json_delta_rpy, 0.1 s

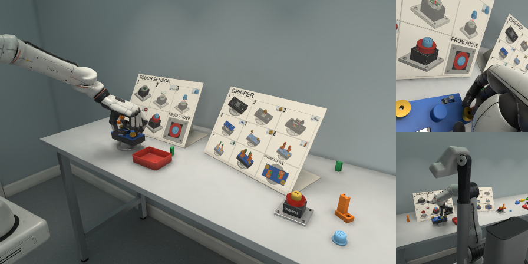R 615 -74 70, 4 -3 -100, 61 -79 5, 18, tips 25 40 154, 24 96 158, 9 62 104, -14 57 92, -30 54 82. Base. Camera -186 -874 521, 80 47 -37, 50 -87 -1

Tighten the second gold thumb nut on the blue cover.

{"arm": {"position": {"x": -6.4, "y": -5.5, "z": 0.2}, "grip": 0.12, "ring": {"ring_x": 0.1, "ring_y": -0.1, "ring_z": 1.1}, "little": {"little_x": 0.7, "little_y": 0.0, "little_z": 1.6}}}
